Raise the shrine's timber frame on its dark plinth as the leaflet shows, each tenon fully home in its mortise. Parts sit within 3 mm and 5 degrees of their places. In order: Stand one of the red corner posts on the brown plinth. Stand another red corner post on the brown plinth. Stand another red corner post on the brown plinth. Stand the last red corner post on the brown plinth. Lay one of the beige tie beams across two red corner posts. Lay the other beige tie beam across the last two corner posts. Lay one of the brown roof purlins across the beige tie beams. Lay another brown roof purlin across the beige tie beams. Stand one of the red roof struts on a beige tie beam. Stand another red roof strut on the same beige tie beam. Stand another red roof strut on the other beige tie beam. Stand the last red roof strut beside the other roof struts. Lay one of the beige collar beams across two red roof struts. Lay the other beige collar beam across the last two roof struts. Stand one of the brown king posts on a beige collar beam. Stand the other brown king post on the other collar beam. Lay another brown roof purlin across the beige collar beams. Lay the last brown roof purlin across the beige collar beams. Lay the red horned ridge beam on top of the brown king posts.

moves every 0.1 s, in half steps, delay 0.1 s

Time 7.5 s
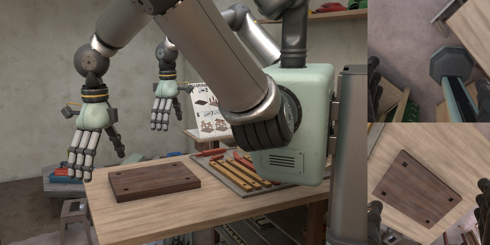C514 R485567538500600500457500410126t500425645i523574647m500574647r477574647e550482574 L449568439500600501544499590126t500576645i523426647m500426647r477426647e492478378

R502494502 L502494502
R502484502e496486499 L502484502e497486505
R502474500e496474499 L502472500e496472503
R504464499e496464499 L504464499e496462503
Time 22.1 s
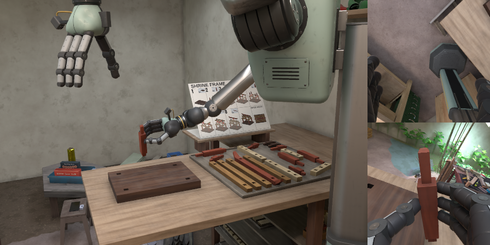C514 R452593580409524466459466585018t500482644i523518646m500518646r477518646e578528601 L449517440500600501544500590126t500576645i523426647m500426647r477426647e492428378

R423500472451514499500
R434506474461512499500
R443508476469508500500
R454512482480504500500
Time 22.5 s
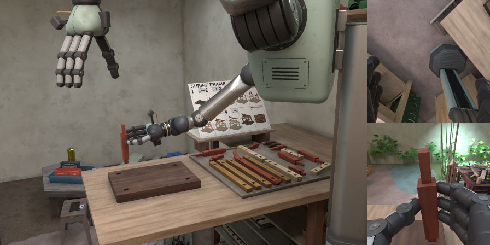C514 R436595575407514467466495594018t500482644i523518646m500518646r477518646e566538592 L448517439500600501544499590126t500576645i523426647m500426647r477426647e493428378

R465518486489502498500
R480520490496502499500e477528468
R491518496e489526474
R500512498
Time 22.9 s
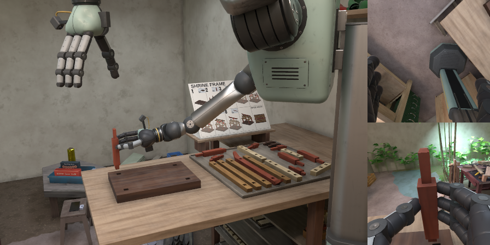C514 R430599573406513467467501594018t500482644i523518646m500518646r477518646e561543586 L448517439500600501544499590126t500576645i523426647m500426647r477426647e493428378

hold
hold
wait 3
R504498501
hold
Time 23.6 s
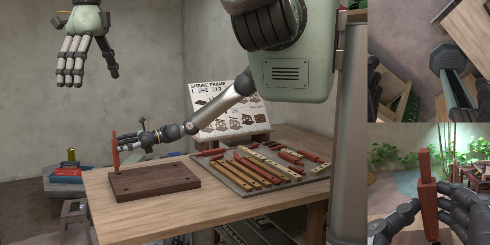C514 R430600573406513467467500594018t500482644i523518646m500518646r477518646e561544585 L448517439500600501544499590126t500576645i523426647m500426647r477426647e493428378

R502498500
hold
hold
R504500499
R504504501t500517493i500490497m500490497
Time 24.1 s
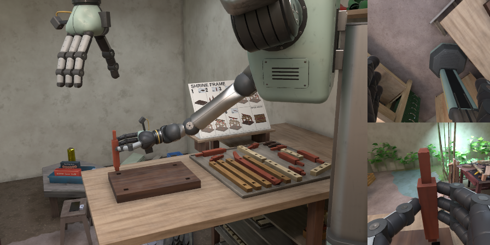C514 R430600573406513467467500594018t500482644i523518646m500518646r477518646e561545585 L448517439500600501544499590126t500576645i523426647m500426647r477426647e493428378

R505506503502500500500
R505506503
R505506505502502500500
R505508503
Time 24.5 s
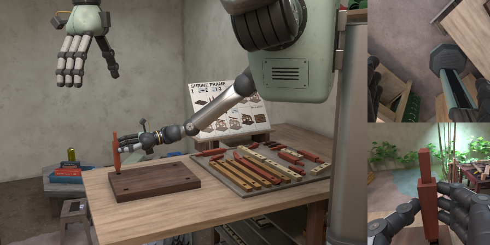C514 R431602574406514468467499595018t500481644i523518646m500518646r477518646e561545584 L449517439500600501544499590126t500576645i523426647m500426647r477426647e493428378

R505508503
R504506501
R504506499
R502508500
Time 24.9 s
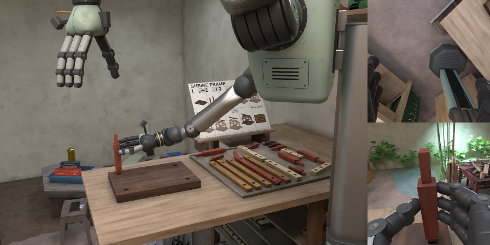C514 R431604574406514468468499595018t500481644i523518646m500518646r477518646e560546583 L449517439500600501544499590126t500576645i523426647m500426647r477426647e493428378

R502508500
R502508500
R502508500
R502508498
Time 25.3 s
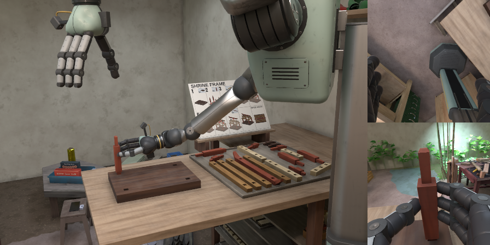C514 R431606574406514468468499595018t500481644i523518646m500518646r477518646e559548581 L448517439500600501544499590126t500576645i523426647m500426647r477426647e493428378

R504508499
R504508499
hold
R502502498
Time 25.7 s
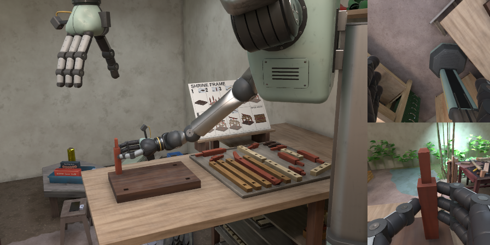C514 R431608575406514468468499595018t500481644i523518646m500518646r477518646e558549580 L449517439500600501544499590126t500576645i523426647m500426647r477426647e493428378

R502500500502500500500
hold
Rr500490496
Rt500509497i500495498m500495498r500495498
Rt500501500i500499500m500499500r500500501
Rt500499500i500501500m500501500r500501500
hold
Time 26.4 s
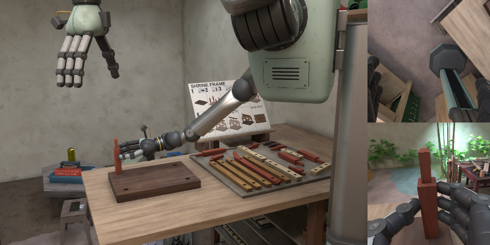C514 R431609575406514468468499595022t500480645i523519647m500519647r477519647e558549579 L449517439500600501544499590126t500576645i523426647m500426647r477426647e492428378

Rt500500499i500501500m500501500r500501500
Rt500499500i500501500m500501500r500501500
Rt500498500i500502500m500502500r500502500
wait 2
Ri500501500m500501500r500501500
R508494500t500497500i500503500m500503500r500503500
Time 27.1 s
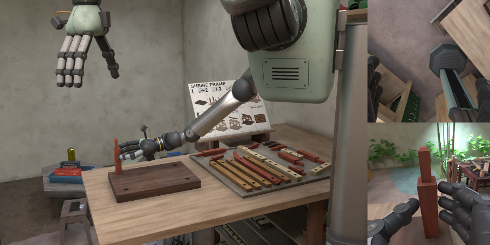C514 R431609575406514468468498595026t500478645i523521647m500521647r477521647e558549579 L449517439500600501544499590126t500576645i523426647m500426647r477426647e493428378

R519488504t500496500i500504500m500504500r500504500
R534484510i500503500m500503500r500503500
R549480511504500499500
R564480514510500498500
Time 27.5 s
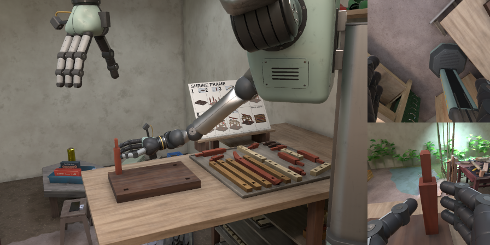C514 R436607576406514469468498595032t500474645i523525647m500525647r477525647e566546586 L448517439500600501544499590126t500576645i523426647m500426647r477426647e493428377

R576484516515498495500e561458551
R589486516521498492500t500501500i500499500m500499500r500499500e565448555
R597488516525496491500e573444549
R603492517529494490500e575442543
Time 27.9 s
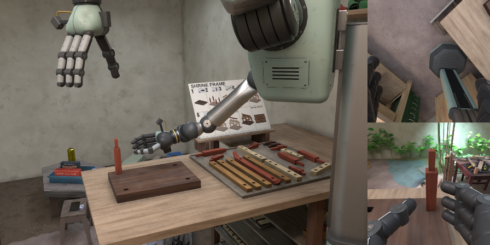C514 R454604579407523471467487594033t500474645i523525647m500525647r477525647e582535597 L449517440500600501544499590126t500576645i523426647m500426647r477426647e492428378

R605494516530494488500e572438537
R601494515530494488500e567438530
R596496514532492488500
R592498513532490486500
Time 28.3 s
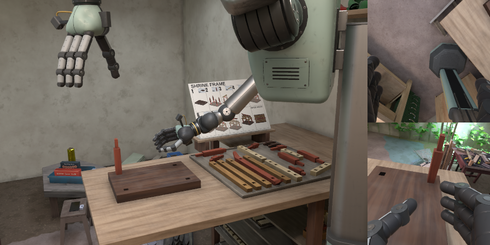C514 R476603583411538475462469587031t500475645i523524647m500524647r477524647e598522604 L449517440500600501544499590126t500576645i523426647m500426647r477426647e492428378

R588498514532490484500
R586498512530488484500
R583498510530486486500
R582498513530486486500
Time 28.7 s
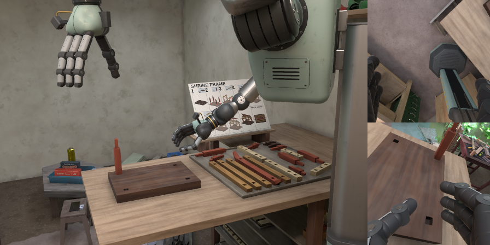C514 R496604586418553479451454574031t500475645i523524647m500524647r477524647e610510606 L449517440500600501544499590126t500576645i523426647m500426647r477426647e492428378

R580498511528486485500
R580500511527486483500
R579500509527484483500
R577500510527482483500
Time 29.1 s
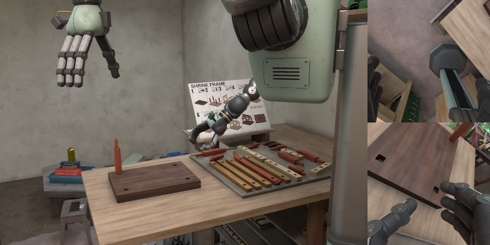C514 R513604589427567484438446557031t500475645i523524647m500524647r477524647e620500604 L449517440500600501544500590126t500576645i523426647m500426647r477426647e492428378

R578500512527482483500
R578500512525482483500
R579500509525482481500
R577502510525480481500
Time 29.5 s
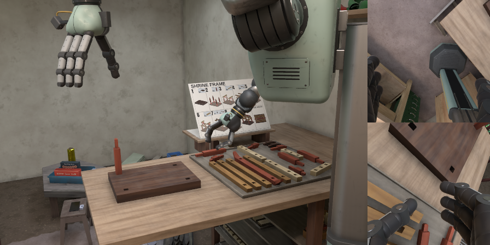C514 R529605592437577489426445540031t500475645i523524647m500524647r477524647e626494602 L449517440500600501544500590126t500576645i523426647m500426647r477426647e492428378

R577502510523480481500
R580502511521478480500
R580500511520478478500
R582502511521478480500e525478483
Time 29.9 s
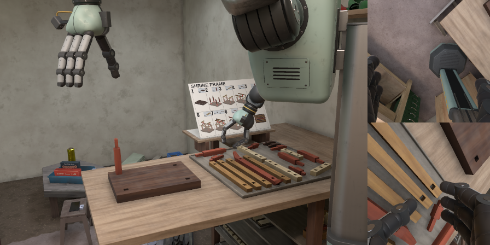C514 R546606595450586495414452518031t500475645i523524647m500524647r477524647e632486599 L449517440500600501544500590126t500576645i523426647m500426647r477426647e492428378

R586504512519478480500
R586502512518478478500
R590504511518476476500
R592504513516476479500
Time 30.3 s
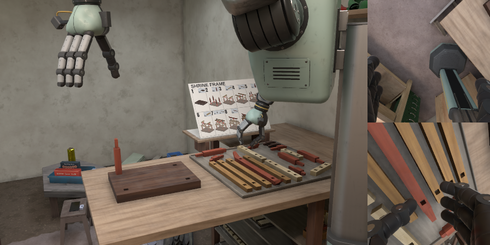C514 R565607598465594502406465496031t500475645i523524647m500524647r477524647e638480595 L449517440500600501544500590126t500576645i523426647m500426647r477426647e492428378

R598506514514476477500
R601506515512478477500
R601508515510478480500
R598510514511480482500
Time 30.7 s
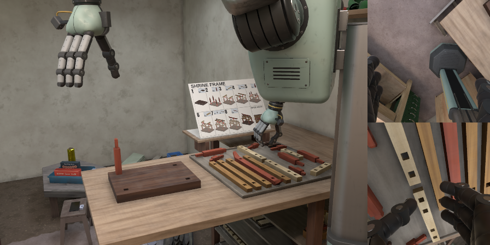C514 R589609602482598508405484474031t500475645i523524647m500524647r477524647e641472592 L449517440500600501544499590126t500576645i523426647m500426647r477426647e492428378

R594510512509484482500
R582512511506488487500
R567514510504492491500e507500495
R552516506503494493500e504506499
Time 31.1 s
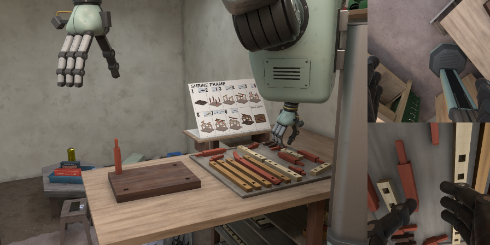C514 R608612605492599512407497462031t500475645i523524647m500524647r477524647e641470591 L449517440500600501544500590126t500576645i523426647m500426647r477426647e492428378

R535520503
R520518500
hold
hold
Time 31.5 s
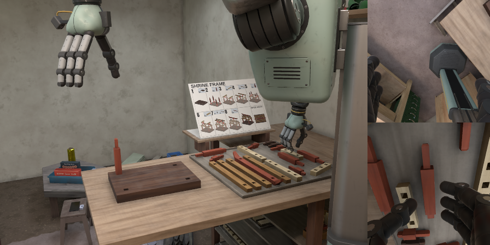C514 R615616607494599512408499461031t500475645i523524647m500524647r477524647e641472592 L449517440500600501544500590126t500576645i523426647m500426647r477426647e492427378

hold
hold
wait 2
R501500496
hold
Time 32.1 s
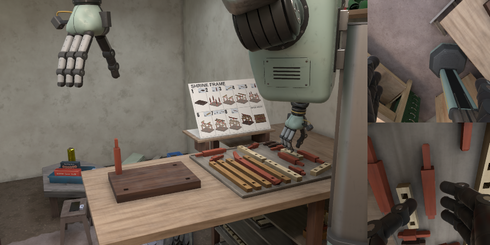C514 R615616606494599512408499461031t500475645i523524647m500524647r477524647e641472592 L449517440500600501544500590126t500576645i523426647m500426647r477426647e492427378

hold
R500498498
hold
R500506498
R500522498
R500534498502500502500
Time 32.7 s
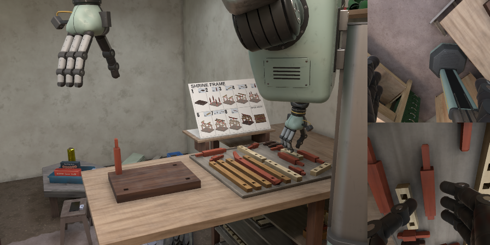C514 R614618606494599513408499461031t500475645i523524647m500524647r477524647e640474593 L449517440500600501544500590126t500576645i523426647m500426647r477426647e492427378

R500538498
R502536498
R501532496
R502524498
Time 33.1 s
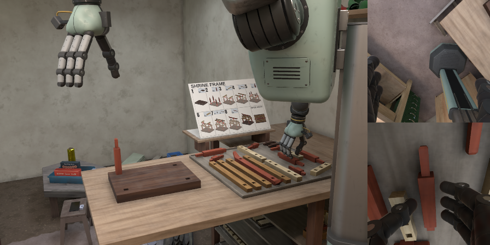C514 R614626606493599513408499461031t500475645i523524647m500524647r477524647e636481596 L449517440500600501544500590126t500576645i523426647m500426647r477426647e492427378

R502516498
R499510496
hold
hold
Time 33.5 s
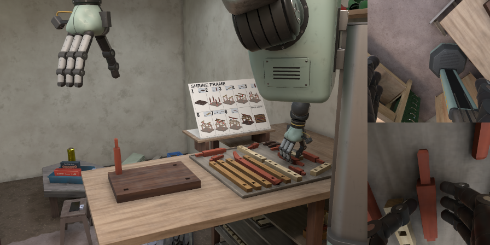C514 R614630606493599513408499461031t500475645i523524647m500524647r477524647e635484597 L449517440500600501544500590126t500576645i523426647m500426647r477426647e492427378

Rt500501500i500498500m500498500r500498500
Rt500504500i500495500m500495500r500495500
Ri500495500m500495500r500495500
Rt500504500i500495500m500495500r500495500
Rt500504500i500495500m500495500r500495500
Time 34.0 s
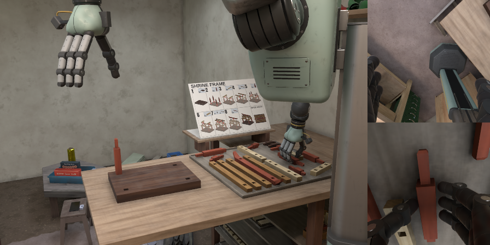C514 R614630606493599513408499461024t500478645i523520647m500520647r477520647e635484597 L449517440500600501544500590126t500576645i523426647m500426647r477426647e492427378

Rt500504500i500495500m500495500r500496500
Rt500507498i500496499m500497499r500497499
Rt500515494i500493497m500493497r500493497
Rt500520491i500491496m500491496r500491496
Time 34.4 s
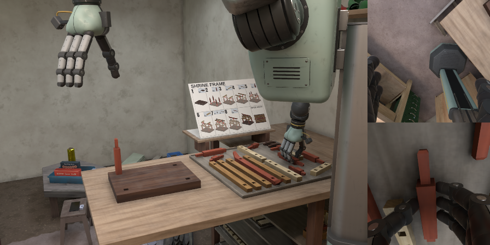C514 R614630606493599513408499461019t500479645i523517647m500517647r477517647e635484597 L449517440500600501544500590126t500576645i523426647m500426647r477426647e492427378

Rt500518493
Rt500518493i500490497m500490497r500490497
R502498498
Rt500519493
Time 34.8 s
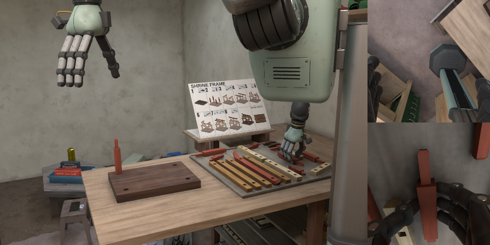C514 R614630606493599513408499461018t500480644i523517647m500517646r477517646e635484597 L449517440500600501544500590126t500576645i523426647m500426647r477426647e492427378

R502496498
R497482496
R493468495t500517493
R482456489499504504500
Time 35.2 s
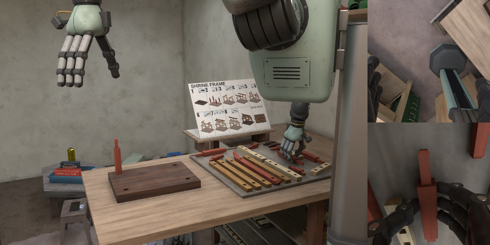C514 R613626606493599513408499461018t500481644i523517647m500517647r477517647e636481596 L449517440500600501544500590126t500576645i523426647m500426647r477426647e492427378

R468450484496506511500t500516494m500490497r500490497
R451450477493508516500i500491497m500491497r500491497
R433452470490512522500t500515494
R419458463487516529500e517486482
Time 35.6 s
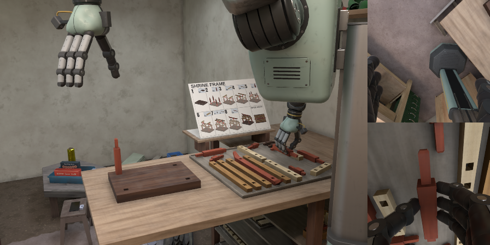C514 R602616601482598509406486467018t500481644i523517647m500517647r477517647e640473592 L449517440500600501544500590126t500576645i523426647m500426647r477426647e492427378

R409462459482520534500e517494484
R402466458477522539500
R398470456474522544500
R396476455470522544500
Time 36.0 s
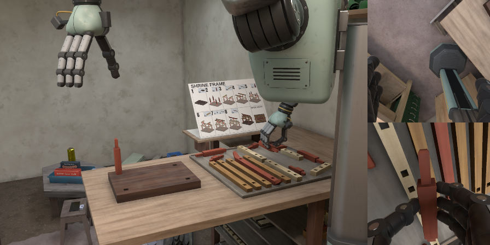C514 R580608592456590498411456487018t500481644i523517647m500517647r477517647e643474591 L449517440500600501544500590126t500576645i523426647m500426647r477426647e492428378

R398480455466522543500
R396482457462522544500
R396484455458520545500
R396486455455518541500
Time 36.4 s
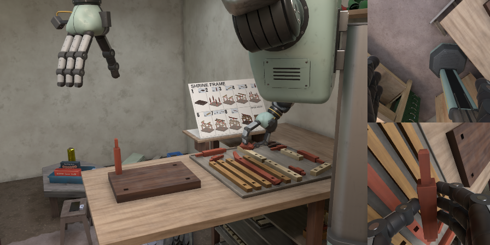C514 R556604582428568484431430517018t500481644i523517647m500517647r477517647e638484596 L449517440500600501544500590126t500576645i523426647m500426647r477426647e492428378

R395488453452518538500
R393490453452516536500
R393490453451512534500
R393490451450510528500
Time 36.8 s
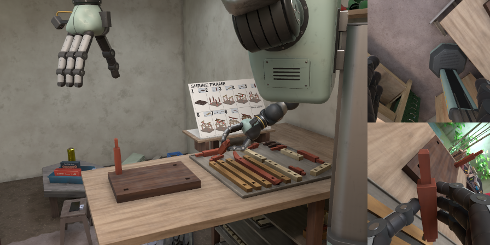C514 R532601572411538473454428551018t500481644i523517647m500517647r477517647e622503603 L449517440500600501544500590126t500576645i523426647m500426647r477426647e492428378

R393490451452508524500
R391490452452506517500
R391492452455506511500
R391490454462506501500
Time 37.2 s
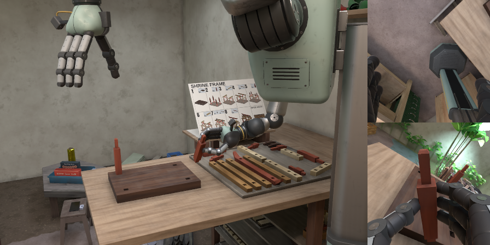C514 R508598562407514468465446577018t500481644i523517647m500517647r477517647e606521603 L449517440500600501544500590126t500576645i523426647m500426647r477426647e492428378

R393490453466506492500
R391490454467506488500e433532492
R393492453469506488500e429530489
R391492454471506489500e428532483
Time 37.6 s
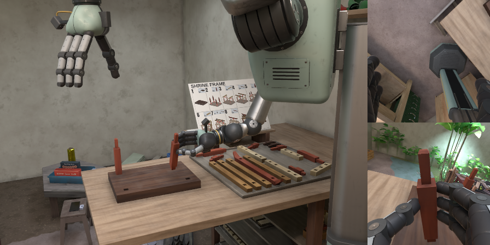C514 R484597552406513468465470589018t500481644i523517647m500517647r477517647e591530601 L449517440500600501544500590126t500576645i523426647m500426647r477426647e492428378

R393494453473504489500e427534479
R398498456476504490500e426532476
R402498458480504492500
R416502463485502495500
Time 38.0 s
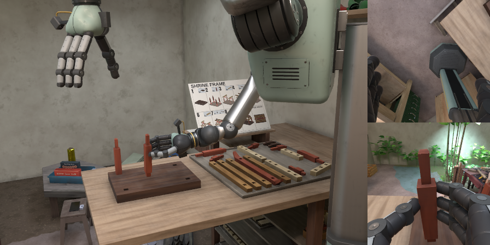C514 R460596543406513468466490594018t500481644i523517647m500517647r477517647e576537595 L448517439500600501544499590126t500576645i523426647m500426647r477426647e492428378

R429506469487502496500
R444514474491502496500
R457518480
R475522488
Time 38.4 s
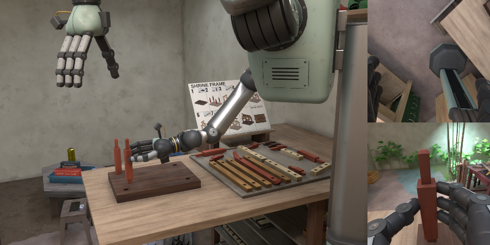C514 R447599537406513467467498594018t500481644i523517647m500517647r477517647e566543588 L448517439500600501544499590126t500576645i523426647m500426647r477426647e492428378

R491520496e481512483
R500510498e488504492
R502500500e495500497
hold
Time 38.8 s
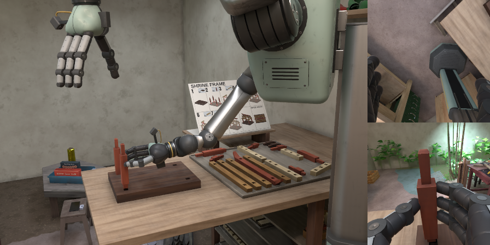C514 R445602536406513468467497594018t500481644i523517647m500517647r477517647e563544586 L448517439500600501544499590126t500576645i523426647m500426647r477426647e493428378

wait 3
R502498502
hold
hold
R504498501
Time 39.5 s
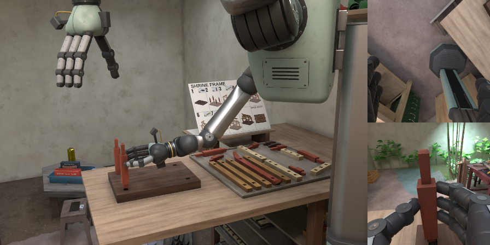C514 R445602536406513468467497594018t500481644i523517647m500517647r477517647e563544586 L448517439500600501544499590126t500576645i523426647m500426647r477426647e492428378

hold
hold
R500500500500502500500
R500502502500504498500
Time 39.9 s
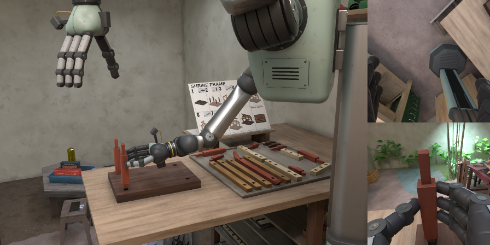C514 R445602537406513468468497595018t500481644i523517647m500517647r477517647e564544586 L449517439500600501544499590126t500576645i523426647m500426647r477426647e492428378

R501504504
R502506502
R502508500
R502508500
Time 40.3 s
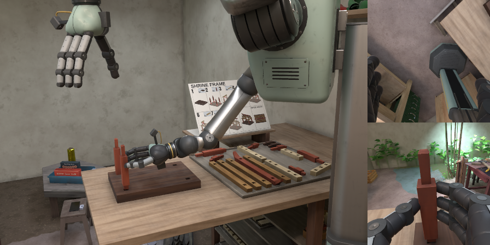C514 R445604537406514469469498595018t500481644i523517647m500517647r477517647e564545586 L448517439500600501544499590126t500576645i523426647m500426647r477426647e492428378

R502508500
R502508500
R504508499
R504508499
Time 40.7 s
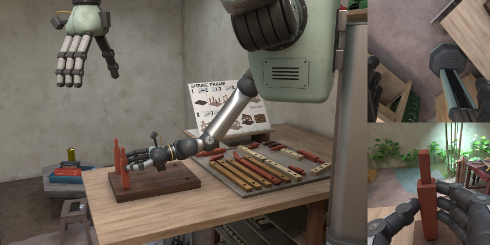C514 R445606537406514469469498595018t500481644i523517647m500517647r477517647e563546584 L448517439500600501544499590126t500576645i523426647m500426647r477426647e492428378

R502508500
R502508500t500514495
R502506500
R502502500
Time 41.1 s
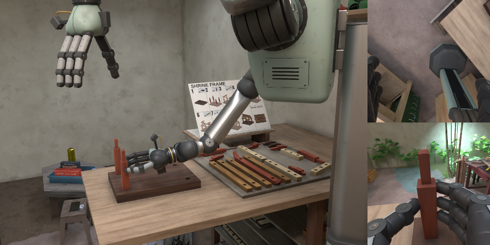C514 R445608537406514469469498595019t500480645i523517647m500517647r477517647e563548583 L448517439500600501544499590126t500576645i523426647m500426647r477426647e492428378

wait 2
Rt500507498i500496499m500496499r500496499
Rt500499500i500499500m500499500r500499500
Ri500501500m500501500r500501500
hold
Rt500500499i500501500m500501500r500501500
Rt500499500i500501500m500501500r500501500
Rt500497500i500503500m500503500r500503500
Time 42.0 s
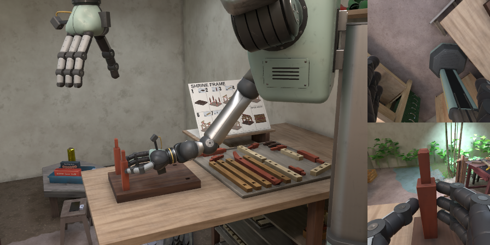C514 R445609537406514469469498595023t500478645i523519647m500519647r477519647e563548583 L448517439500600501544499590126t500576645i523426647m500426647r477426647e492428378

Rt500497500
Rt500498500i500503500m500503500r500503500
hold
R509494502t500498500i500503499m500503499r500503499
R522488506i500503499m500503499r500503499
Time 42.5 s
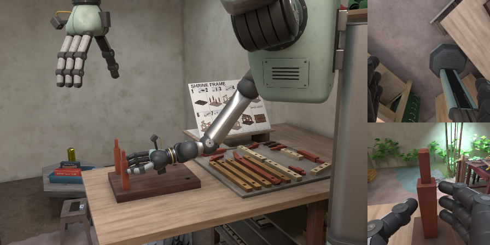C514 R445608537406514469469498595029t500475645i523523647m500522647r477522647e564547583 L448517439500600501544499590126t500576645i523426647m500426647r477426647e492428378

R535484514502500500500t500498500m500503500r500503500
R548482519504500497500e529474533
R563482522507500497500e537464542
R577484528513498495500
